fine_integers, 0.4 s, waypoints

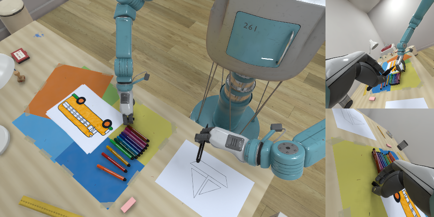R 442 -385 17, 1 0 -100, 94 34 0, 19, tips 15 30 124, 21 64 126, 4 64 125. L 532 -58 247, -19 -50 -84, -16 86 -48, 6, tips 16 -36 124, 21 -57 125, 4 -57 125. Camera 850 -40 875, -49 -23 -84, -40 92 -2
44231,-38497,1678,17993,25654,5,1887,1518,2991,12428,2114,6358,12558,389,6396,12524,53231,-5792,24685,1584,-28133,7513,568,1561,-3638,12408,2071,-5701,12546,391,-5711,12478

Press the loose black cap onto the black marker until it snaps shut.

44414,-38415,1478,18185,25676,-1,1918,1558,2962,12496,2111,6333,12495,439,6496,12563,53201,-5776,24640,1611,-28113,7506,0,1863,-5598,11625,2028,-4314,11970,430,-5092,12201
